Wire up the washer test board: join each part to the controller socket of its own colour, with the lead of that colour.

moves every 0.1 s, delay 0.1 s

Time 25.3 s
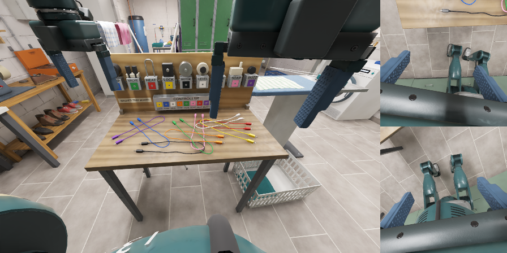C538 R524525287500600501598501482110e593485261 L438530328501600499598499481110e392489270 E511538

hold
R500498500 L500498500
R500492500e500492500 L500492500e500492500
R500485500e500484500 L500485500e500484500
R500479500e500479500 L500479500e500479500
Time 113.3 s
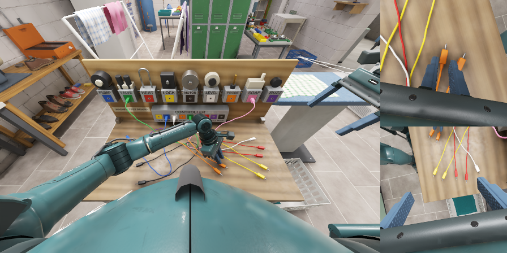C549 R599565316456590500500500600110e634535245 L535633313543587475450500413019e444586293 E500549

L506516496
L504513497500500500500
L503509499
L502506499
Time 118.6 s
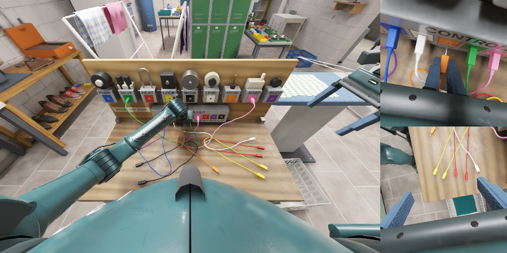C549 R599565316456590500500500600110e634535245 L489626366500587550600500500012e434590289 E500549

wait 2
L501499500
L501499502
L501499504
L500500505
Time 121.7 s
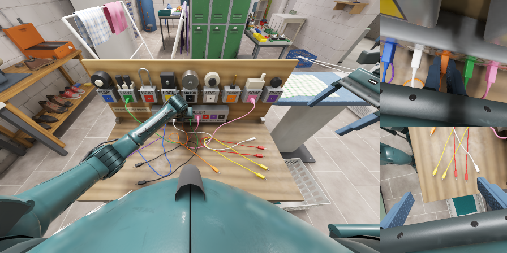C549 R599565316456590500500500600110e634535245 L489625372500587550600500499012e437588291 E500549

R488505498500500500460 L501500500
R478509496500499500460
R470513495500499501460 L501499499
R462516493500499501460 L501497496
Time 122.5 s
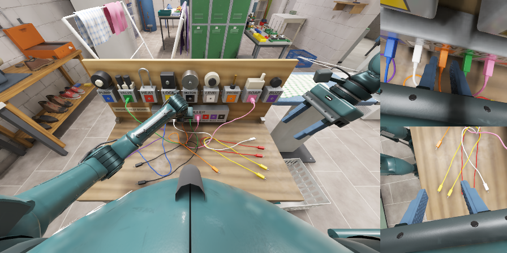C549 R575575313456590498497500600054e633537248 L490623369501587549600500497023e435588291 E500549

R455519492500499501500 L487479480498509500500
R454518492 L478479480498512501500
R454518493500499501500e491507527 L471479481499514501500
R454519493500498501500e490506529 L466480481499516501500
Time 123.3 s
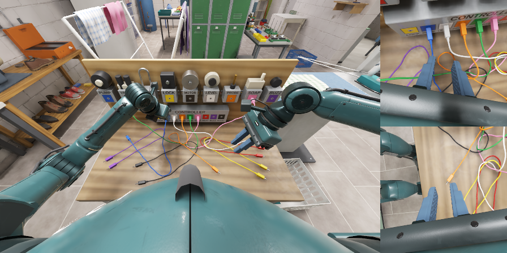C549 R535591307454589497493500600023e625544271 L469604352519589542592500460034e407585283 E500549

R455518493500499500500 L464479481500517501540
R455518493500499501500 L464480481500518500540
R455519493500499501500 L464480482499518500540
R455519493500499501500e463514529 L465480482499517501540
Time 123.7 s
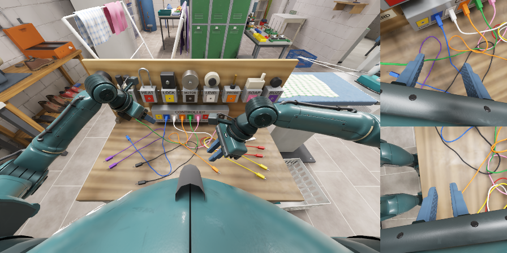C549 R515600303453588495491500600023e612552286 L453595344529589536578500437070e391578274 E500549

R455518493500498500500e460514527 L465480481499517501532
R455518493501498500500e460518522 L465480481499517501500
R455519493501499501500e458518518 L464480481499517501500
R455518493500499501500 L465479481500518500500
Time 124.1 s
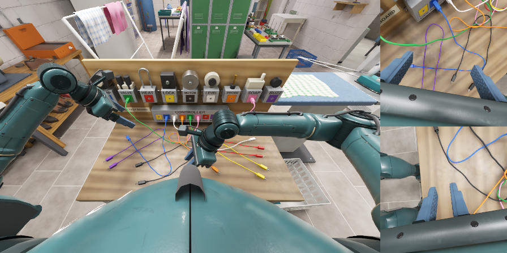C549 R494608300453588494489500599023e595559298 L437586336536589526559500419106e379569265 E500549

R455518493500499501500 L465480482500518500500
R454518493500499501500 L464480482499517501500
R455518493501498501500 L465480481499517501500
R456519493 L465480481500518501500e489478485
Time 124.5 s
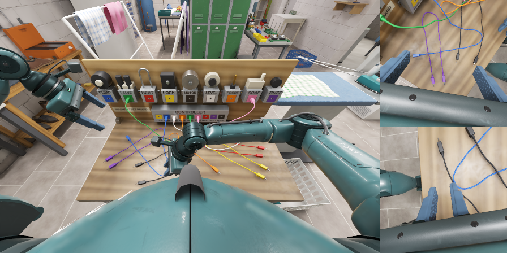C549 R474616297452588493487501599023e575566303 L421577328542589516535500406110e372560257 E500549

R460519494500499501500 L466481481500517501500e489473484
R468519495500498501500 L469481483500515501500e491473487
R476518496500498501500 L473484486499513501500e494478491
R487514498500499501500 L481489490500510500500e497487495
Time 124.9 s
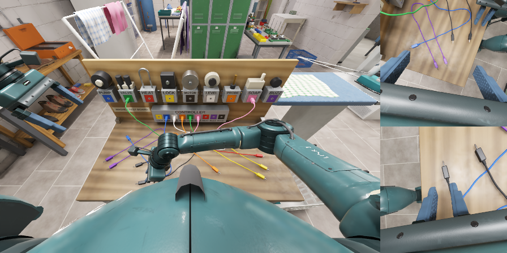C549 R457625294452587492484500599023e558572303 L406568320544590505510500401110e368549250 E500549

R495510500500499501500 L488494494500506500500e498492496
L495497497e499496498
R500501500 Le500500500
hold
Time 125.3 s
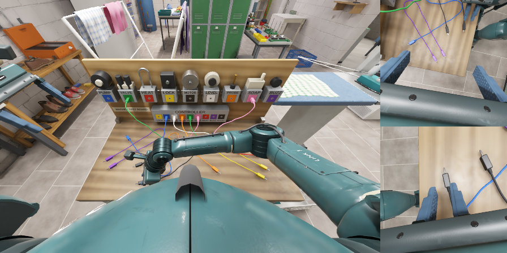C549 R453629294451587491482500598023e554575301 L400564317544590500500500400110e367545248 E500549

L500501500
R500501500
R498504500
R495508501
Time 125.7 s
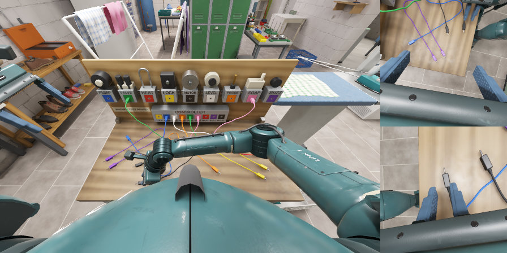C549 R453630294451587491483500598023e554575301 L400565317544590500500500400110e367545248 E500549

R493513502
R491517502
R492517501
R495515500501501500500
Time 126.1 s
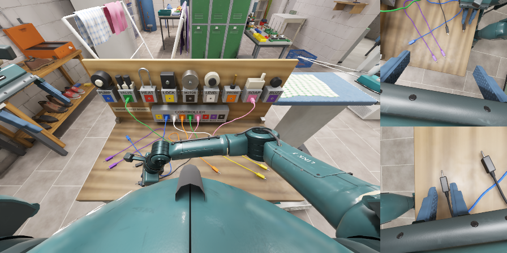C549 R450635295451587491482500598023e551577299 L400565317544590500500500400110e367545248 E500549

R497511499
R498506500
R499502500
hold
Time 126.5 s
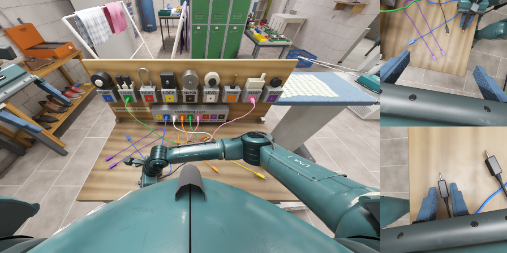C549 R448640295451587492483500599023e549579298 L400565317544590500500500400110e367545248 E500549

R500500500500500500477
hold
hold
hold
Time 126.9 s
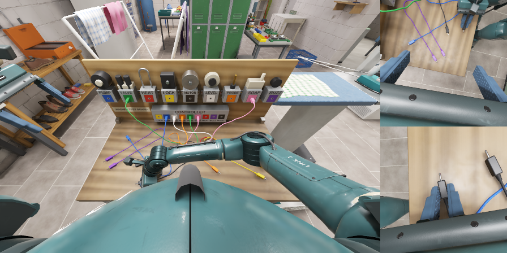C549 R448640295451587492483500599013e549579298 L400565317544590500500500400110e367545248 E500549

hold
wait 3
R500496500
R500491500500501500500
R502483501500502500500
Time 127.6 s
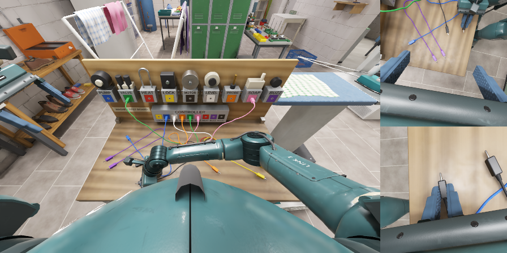C549 R448639295451587492483500599012e549579298 L400565317544590500500500400110e367545248 E500549

R504477502500504500500e506489507
R511476504500507500500e513488508
R520479508499509500500
R531484513499512500500
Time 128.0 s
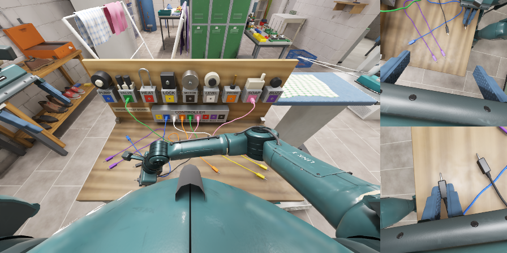C549 R451631296450587495490499599012e552575301 L400565317544590500500500400110e367545248 E500549

R540488516500515500500
R545491517500516500500
R546493518500516500500
R546494519500516499500
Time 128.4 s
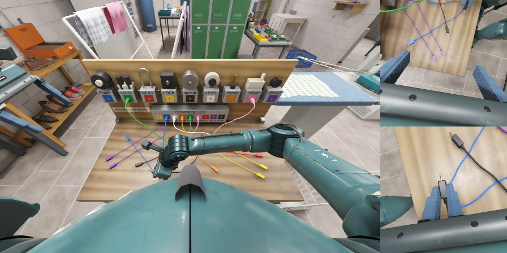C549 R467625302450586506511500599012e569574301 L400565317544590500500500400110e366545248 E500549

R547494519500517499500
R547493518500517500500
R547493518500517500500
R547494519500516500500e538488484
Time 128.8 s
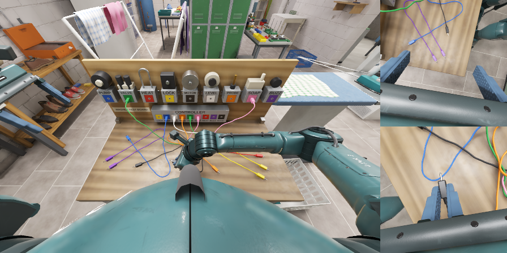C549 R488621310453586518536500593012e588572295 L400565317544590500500500400110e367545248 E500549

R547494519500516500500
R547493519500517499500
R547494518499517499500
R547494519500516500500
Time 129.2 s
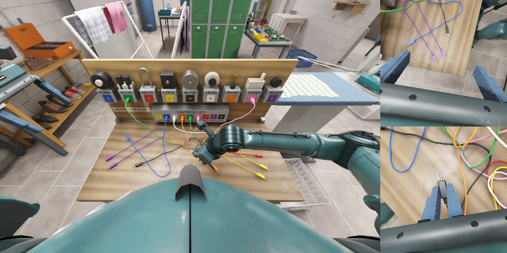C549 R509618318459587529558500581012e604567287 L400565317544590500500500400110e367545248 E500549

R546493519500516500500
R546493519500517500500
R544494520500517500500
R538497525500516499500e512489489
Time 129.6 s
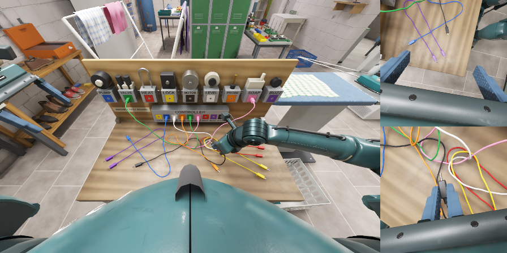C549 R530615326468587538577500564012e616561277 L400565317544590500500500400110e367545248 E500549

R530500531500516499500e503493499
R519503538500517499500e493501510
R510506543500517500500e485507518
R504507545501516500500e479508523
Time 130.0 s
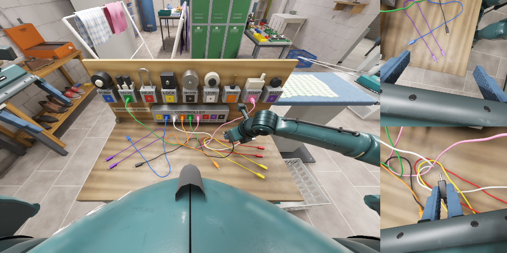C549 R543615340479587544590500543012e618559276 L400565317544590500500500400110e366545248 E500549

R501508544501516499500
R499509538500516499500
R499510531500516500500
R499510523501514500500
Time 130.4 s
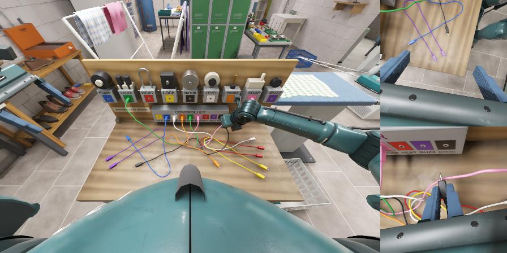C549 R545618358490587548598500519012e608563285 L400565317544590500500500400110e367545248 E500549

R500509515500511499500
R500507508500508500500
R500506504500505500500
hold
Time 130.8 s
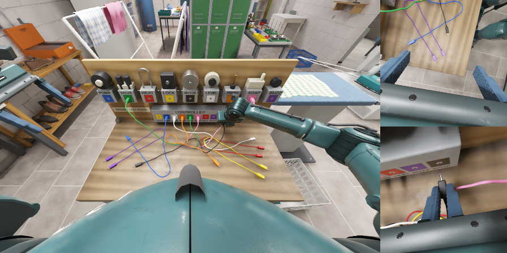C549 R545622366499587549600500502012e601566290 L400565317544590500500500400110e367545248 E500549

hold
R499500500
hold
hold
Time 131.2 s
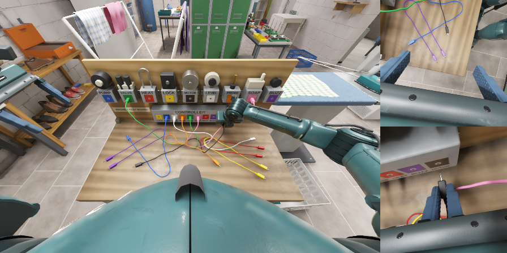C549 R545623366500587549600500500012e601567290 L400565317544590500500500400110e367545248 E500549

hold
hold
hold
hold
R500499502
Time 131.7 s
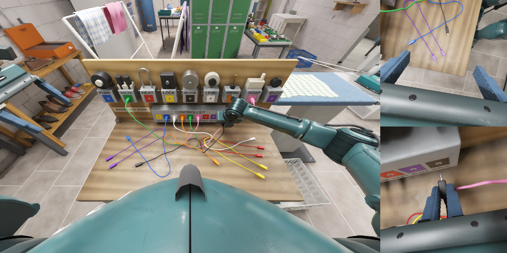C549 R545623366500587549600500500012e601567290 L400565317544590500500500400110e367545248 E500549

R501498504499500500500
R501498505
R501499506
R500500506500501500500
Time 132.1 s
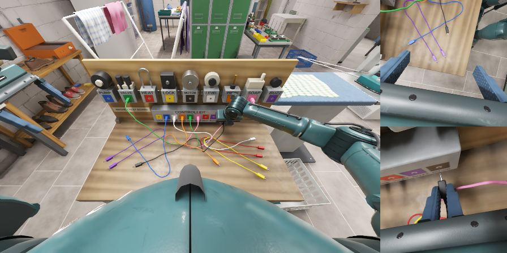C549 R545623368500588548600500500012e600566291 L400565317544590500500500400110e367545248 E500549

R500500506
R500500506500500500500
R500500505
R500500505
